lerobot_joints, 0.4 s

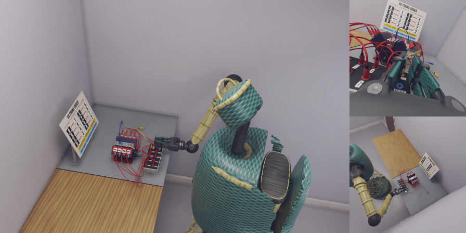R joints 95 79 22 126 -73 66 140, 549 -410 96, 98 21 -4, 21 -98 4, 16. Torso joints 752. Base. Camera 56 934 1534, 21 -73 -65, -94 -34 8
{"j1.pos": 95.4, "j2.pos": 79.2, "j3.pos": 22.0, "j4.pos": 125.5, "j5.pos": -72.9, "j6.pos": 65.7, "j7.pos": 139.5, "grip.pos": 15, "t1.pos": 751.9, "forward.pos": 0.0, "left.pos": 0.0, "turn_left.pos": 0.0}

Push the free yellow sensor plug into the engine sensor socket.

{"j1.pos": 102.3, "j2.pos": 95.4, "j3.pos": 29.7, "j4.pos": 132.3, "j5.pos": -64.5, "j6.pos": 41.8, "j7.pos": 119.7, "grip.pos": 18, "t1.pos": 750.9, "forward.pos": 0.1, "left.pos": 0.0, "turn_left.pos": 0.0}
